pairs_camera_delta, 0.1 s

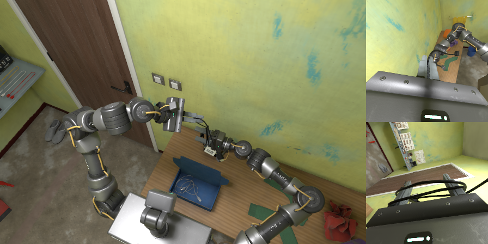R 66 54 1202, -91 -32 25, -5 -53 -85, 79. L 55 -11 919, 89 13 43, -13 99 -5, 3. Base. Camera 1793, -5 -52 -85

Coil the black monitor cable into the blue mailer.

R: position x=+18 y=-31 z=+25 rotation rx=-0.1 ry=+0.1 rz=+0.2 grip=+1 | L: position x=-6 y=+41 z=+33 rotation rx=+19.5 ry=-15.1 rz=+5.3 grip=-3 | base forward=+0 left=+0 turn_left=+0.0
